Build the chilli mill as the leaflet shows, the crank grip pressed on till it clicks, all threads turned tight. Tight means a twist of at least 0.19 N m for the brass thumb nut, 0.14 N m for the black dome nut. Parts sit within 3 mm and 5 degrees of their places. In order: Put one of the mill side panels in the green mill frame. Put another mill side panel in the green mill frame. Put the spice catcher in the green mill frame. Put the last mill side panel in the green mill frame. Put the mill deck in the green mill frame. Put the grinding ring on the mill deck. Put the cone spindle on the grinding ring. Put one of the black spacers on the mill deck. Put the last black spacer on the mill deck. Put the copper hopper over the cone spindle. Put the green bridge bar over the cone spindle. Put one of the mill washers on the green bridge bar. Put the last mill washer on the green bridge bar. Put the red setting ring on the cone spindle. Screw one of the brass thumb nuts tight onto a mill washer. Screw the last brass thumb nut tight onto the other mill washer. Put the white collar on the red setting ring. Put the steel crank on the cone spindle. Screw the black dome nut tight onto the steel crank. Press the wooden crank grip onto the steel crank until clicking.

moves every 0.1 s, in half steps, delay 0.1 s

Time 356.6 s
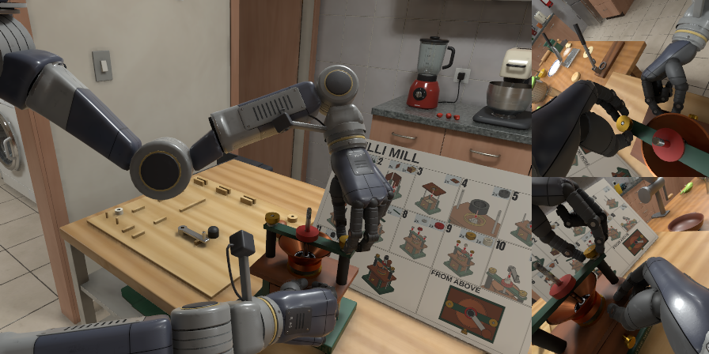C523 R519601374514541590599499485000t519534624i517555624m506544573r490540564l479540558e411588313 L533582381500600500467500594021t515471624i524435625m506435625r490458556l478458551e459560393

L500500500498394501500
L501498502498394501500
L500498500501394502500
L500500500501394502500t500501500r500501502l500501502
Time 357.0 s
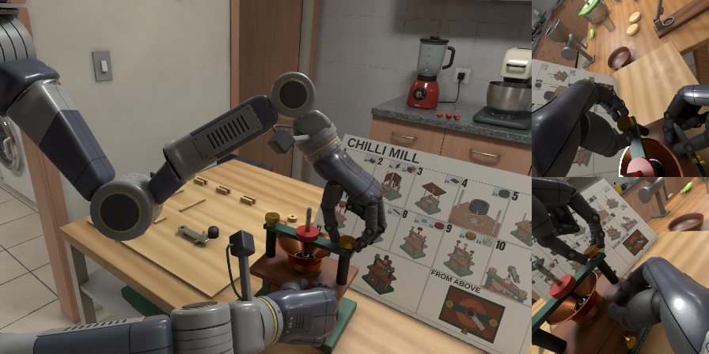C523 R519601374514541590599499485000t519534624i517555624m506544573r490540564l479540558e411588313 L533582381500600499405500532022t515471624i524434625m506435625r490458556l478458551e447572383

L500500500500396500500
L500500500500396500500
L501500497501394502500r500500502
L501500497501392502500i499499500r500501508l501502506
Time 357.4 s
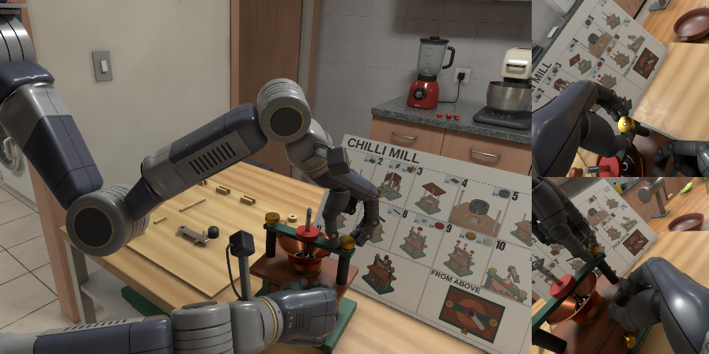C523 R519601374514541590599499485000t519534624i517555624m506544573r490540564l479540558e411588313 L533583381500600499411500454023t515473624i524434625m506435625r490459558l478459553e443574375

L502500499501394502500t501494499i499501500m500501500r500501507
L500500500501416502500t501490498i499504499m500503499r500500502l501500502
L500498500501458502500t501488497i500505499m500504499r500500497l501499497
L501498502501510502500r500500497l501500497e495502496
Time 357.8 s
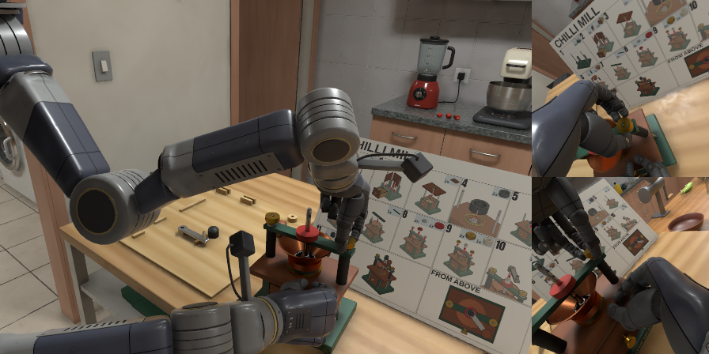C523 R519601374514541590599499485000t519534624i517555624m506544573r490540564l479540558e411588313 L532582381501600500459500409020t513472624i523437625m506436624r490460564l479461558e449564368

L502500503498564501500t503489497m500503499r500500497l500500498
L502500503498596501500i499502500r500500497l500500498
L500498504500606500500i499503500
L502498503502608499500t499490498i499504499r500499497l500499498
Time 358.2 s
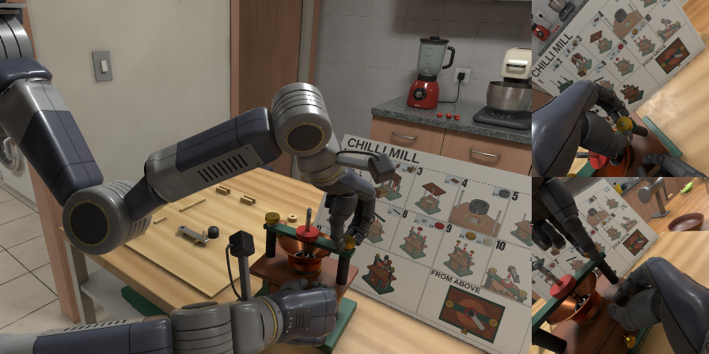C523 R519601374514541590599499485000t519535624i517555624m506544573r490540564l479540558e411588313 L532583381499600500421499439017t517470624i523437625m506439624r490460560l479460554e445569370

L501498502499610498500t497490498l500499498
L501498502499610498500t495490498m500501500r500499498
L503498501499610498500t495491497r500499498l500499498
L503498501499610498500
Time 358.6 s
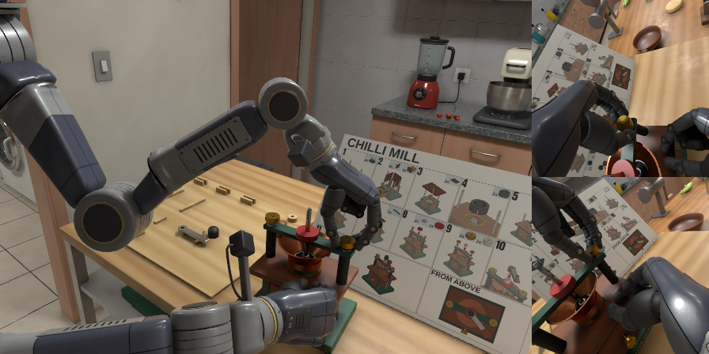C523 R519601374514541590599499485000t519535624i517555624m506544573r490540564l479540558e411588313 L532583381499600500401499515017t517469624i523436625m506438624r490459557l478459552e444574379

L501498502499610498500e549462538
L500498500499610498500t494492497r499498499
L501498497499610498500
L501496502499602498500
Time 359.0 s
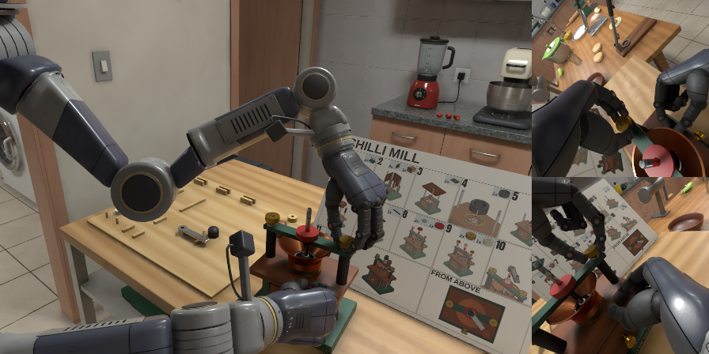C523 R519601374514541590599499485000t519534624i517555624m506544573r490540564l479540558e411588313 L533583381499600501436499576017t517469624i523436625m506437624r490458556l478459551e453567387

L500496500497590499500i500506499m500503499
L499498498497580499500t499495500i500505499m500501500
L497498499500556500500
L496498500500524500500t502495499i499505498
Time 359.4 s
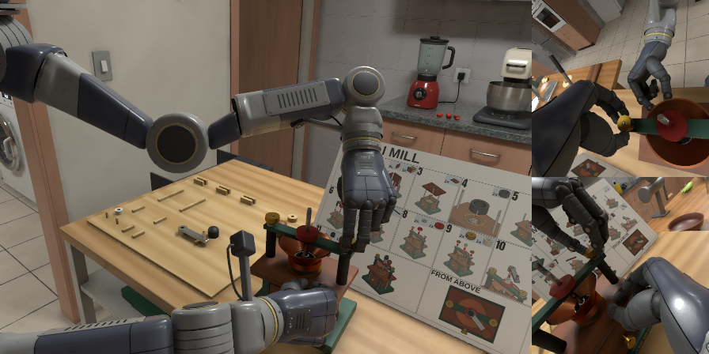C523 R519601374514541590599499485000t519534624i517554624m506544573r490540564l479540558e410588313 L533582381500600500505500600016t511469624i524436625m506439624r490457556l478459551e465550396

Lt502493498m500503499
Lt502492497i499505498
Lt502492498
Lt501496499i500502499m500501499
L498500501500496500500t500501500i500500501m500499500
L498500501500476500500t500502500i500498500m500498500
